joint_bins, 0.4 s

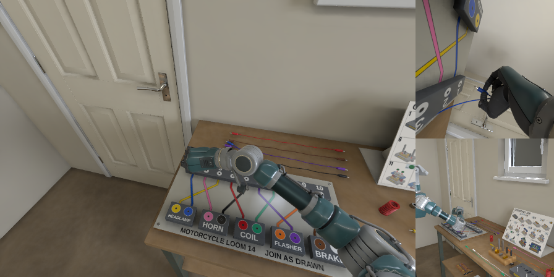R joints 49 24 -64 100 80 -36 -100, 520 176 951, 68 57 -46, -64 77 1, 0, tips 18 35 106, 19 54 108, 6 45 63, -10 44 56, -22 41 51. Torso joints 706. Base. Camera 134 18 1431, 70 18 -69, 24 -97 0

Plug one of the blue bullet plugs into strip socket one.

128 128 128 128 128 128 128 0 128 128 128 128 128 128 128 128 128 128 128 128 128 128 128 128 128 128 128
